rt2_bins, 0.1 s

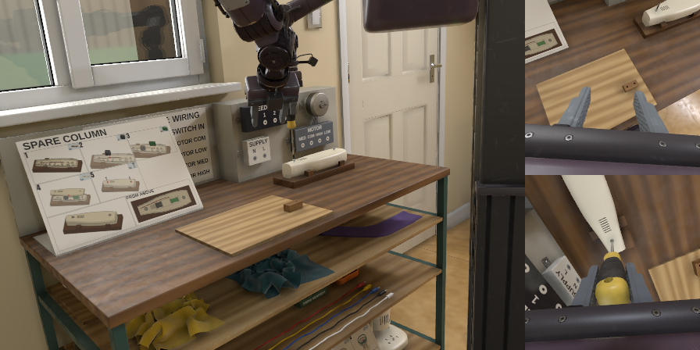R 447 -487 991, -1 0 -100, -65 76 0, 33. L 379 -80 1027, 34 -57 -75, -86 -50 0, 55. Base. Camera 17 939 1182, 34 -90 -26, -94 -33 -8

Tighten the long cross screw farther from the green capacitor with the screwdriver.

0 128 128 126 128 128 128 254 128 128 128 128 128 128 129 128 128 128
